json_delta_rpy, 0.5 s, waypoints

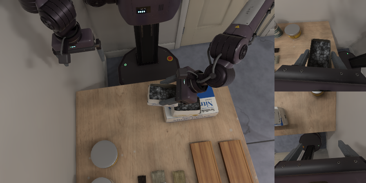R 438 -265 1188, 0 0 -100, 0 -100 0, 110. L 550 -14 1083, -14 -70 -70, -98 20 0, 67. Camera 827 -97 1766, -40 -1 -92, 12 99 -7

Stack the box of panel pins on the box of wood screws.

{"right": {"position": {"x": -0.3, "y": 0.8, "z": 0.3}, "rotation": {"roll": -0.1, "pitch": -0.1, "yaw": 0.0}}, "left": {"position": {"x": 22.3, "y": 87.9, "z": -11.9}, "rotation": {"roll": -0.9, "pitch": 0.6, "yaw": 5.6}, "grip": 0.52}}
